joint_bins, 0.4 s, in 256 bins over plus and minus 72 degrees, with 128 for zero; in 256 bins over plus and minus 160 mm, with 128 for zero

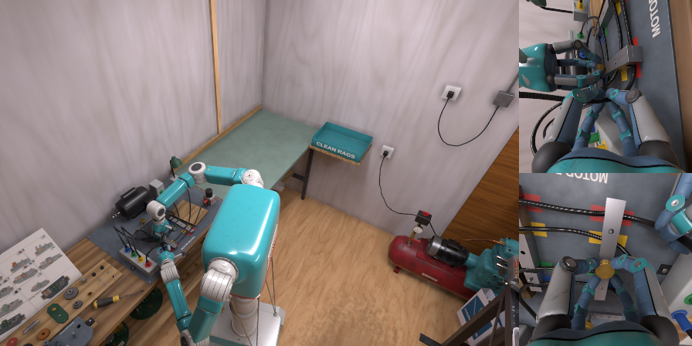R joints 78 27 -79 82 82 -81 36, 471 -57 912, 0 1 -100, 82 57 1, 26, tips 0 -20 122, 19 0 122, 0 19 122, -20 0 123. L joints 10 21 -37 116 -151 39 -134, 426 21 919, 59 -73 -34, -74 -33 -59, 9, tips 0 11 123, 10 0 122, 0 -11 122, -12 0 123. Torso joints 494. Base. Camera -221 782 2226, 16 -74 -65, -97 -24 4

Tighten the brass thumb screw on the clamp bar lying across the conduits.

130 128 125 128 130 131 49 70 128 125 129 132 128 129 128 132 129 124 128 129 128 128 128 128 128 128 128 0 128 128 128 128 128 128 128 128 128 128 128 128 128 128 128 128
